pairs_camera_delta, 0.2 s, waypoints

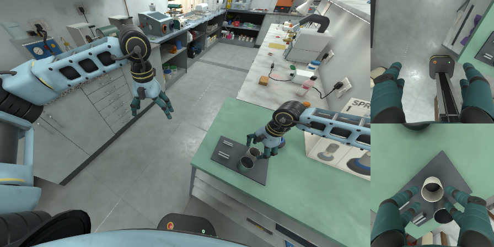R 321 114 551, 0 65 76, 34 71 -61, 49, tips 19 -33 131, 19 32 131, -19 33 131, -19 -33 131. L -121 -46 462, 0 65 76, 99 9 -8, 112, tips 19 66 131, 19 -66 131, -19 -66 131, -19 66 131. Base. Camera 578, 0 -65 -76

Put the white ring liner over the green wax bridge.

R: position x=+2 y=+12 z=+15 rotation rx=-0.5 ry=-0.3 rz=-0.4 grip=+1 thumb thumb_x=+0 thumb_y=-1 thumb_z=+0 index index_x=+0 index_y=+0 index_z=+0 middle middle_x=+0 middle_y=+1 middle_z=+0 ring ring_x=+0 ring_y=+0 ring_z=+0 | L: position x=+0 y=+0 z=+0 | base forward=+0 left=+0 turn_left=+0.0
